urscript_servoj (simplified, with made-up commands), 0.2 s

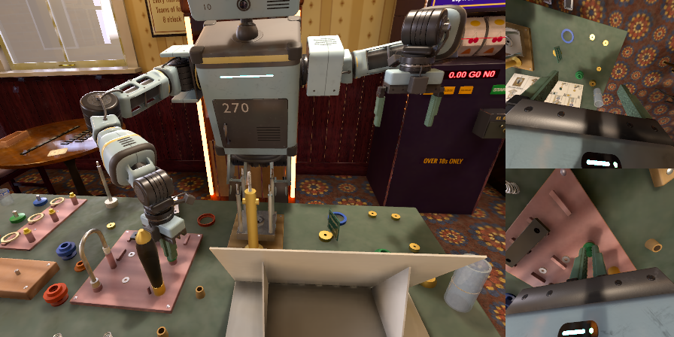R joints 103 29 -109 82 -94 67 -100, 537 -176 809, 0 0 -100, 43 90 0, 10. L joints 8 100 32 121 108 -100 37, 347 420 1112, 0 0 -100, 0 100 0, 110. Torso joints 454. Base. Camera 1042 137 1346, -87 -13 -47, -12 99 -5
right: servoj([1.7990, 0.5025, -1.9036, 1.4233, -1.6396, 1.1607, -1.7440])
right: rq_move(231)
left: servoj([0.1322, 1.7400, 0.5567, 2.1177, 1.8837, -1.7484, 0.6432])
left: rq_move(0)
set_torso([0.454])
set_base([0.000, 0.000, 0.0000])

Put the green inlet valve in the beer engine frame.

right: servoj([1.8073, 0.5070, -1.9003, 1.4327, -1.6362, 1.1687, -1.7417])
right: rq_move(254)
